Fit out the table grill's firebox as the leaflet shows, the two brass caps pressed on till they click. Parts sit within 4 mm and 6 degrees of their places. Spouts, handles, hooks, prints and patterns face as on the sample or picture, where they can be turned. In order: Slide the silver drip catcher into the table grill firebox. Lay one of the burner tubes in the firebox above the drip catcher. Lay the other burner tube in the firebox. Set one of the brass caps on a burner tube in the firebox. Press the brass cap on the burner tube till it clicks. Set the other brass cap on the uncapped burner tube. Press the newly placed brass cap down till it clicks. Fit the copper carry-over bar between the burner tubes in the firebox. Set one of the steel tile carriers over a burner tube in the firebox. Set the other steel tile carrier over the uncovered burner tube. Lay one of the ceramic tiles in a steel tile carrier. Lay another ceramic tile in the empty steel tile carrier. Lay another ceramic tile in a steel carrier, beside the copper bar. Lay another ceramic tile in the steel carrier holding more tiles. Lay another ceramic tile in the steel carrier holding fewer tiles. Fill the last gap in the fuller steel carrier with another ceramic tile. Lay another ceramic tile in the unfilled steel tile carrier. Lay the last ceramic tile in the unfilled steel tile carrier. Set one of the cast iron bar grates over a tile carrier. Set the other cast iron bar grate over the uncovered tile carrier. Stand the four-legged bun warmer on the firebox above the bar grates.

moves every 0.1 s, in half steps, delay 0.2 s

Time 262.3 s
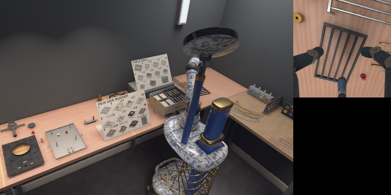C534 R646769722500600496479504598077t500454646i540524646m460523647e611698654

R515502518503488499500
hold
hold
hold
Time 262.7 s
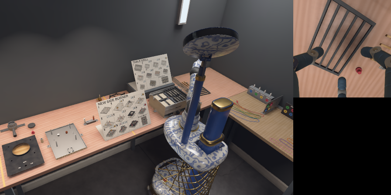C534 R656771732501600498457503590077t500454646i540524646m460523647e621710659

R500500500500514500500
R501500496500530500500
R504502495500544500500
R504502493498556499500
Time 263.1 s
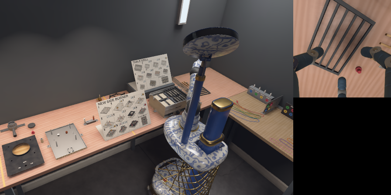C534 R656771732501600498461502592077t500454646i540524646m460523647e621710659

R505502491498564499500
R505502491500568500500
R505502491500568500500
R505504491498568499500e490504503
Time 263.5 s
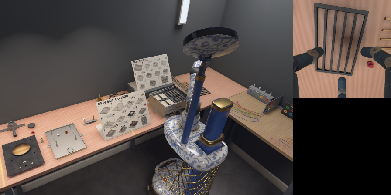C534 R657772731500600497500503600077t500454646i540524646m460523647e621709659

R505504491498568499500
R505502491500568500500
R508502490500568500500
R505504491500568500500
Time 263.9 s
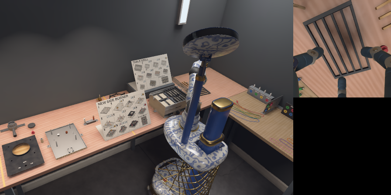C534 R658773729498600497549504587077t500454646i540524646m460523647e619709659

R505504491500568500500
R505502491500568500500
R505502491499568502500
R505504491499568502500
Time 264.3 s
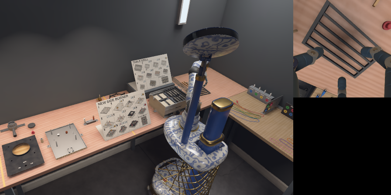C534 R659774727497600498586504551077t500454646i540524646m460523647e618707659

R506504489500568500500
R506504489500568500500
R505504491500568500500e485498501
R505506491500568500500e482500502
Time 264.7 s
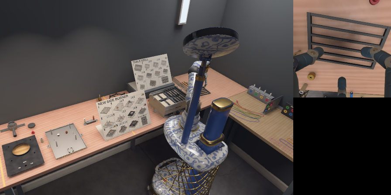C534 R660774725495600500600505502077t500454646i540524646m460523647e616706658

R503508491500568500500e480500502
R505510491500568500500
R505512491500568500500
R506516489500566500500
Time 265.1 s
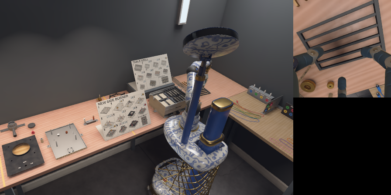C534 R661776723495600503588506452077t500454646i540524646m460523647e612705658

R505532491500560500500
R503548492500550500500
R501556496500530500500
R500554500
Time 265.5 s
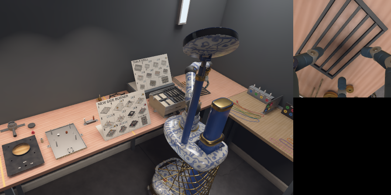C534 R662780721497600505554506416077t500454646i540524646m460523647e609706659

R500546500
R500534500
R500518500
R500506500
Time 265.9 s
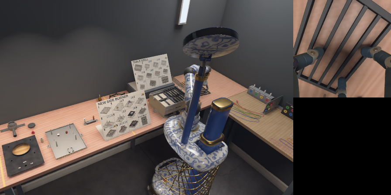C534 R663792721497600505543506410077t500454646i540524646m460523647e608711661

hold
hold
R500504500500500500500t500505500i495497500m505497500
R500506500502500501500t500511500i490494500m510495500
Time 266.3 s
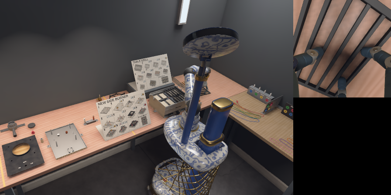C534 R663794721497600506543507410077t500453646i540524646m460523647e608711661

Rt500512500i490494500m511494500
Rt500512500i490494500m511494500
R500508500500500500500t500509500i493495500m507495500
R500510500502500501500t500510497i488492496m513492496
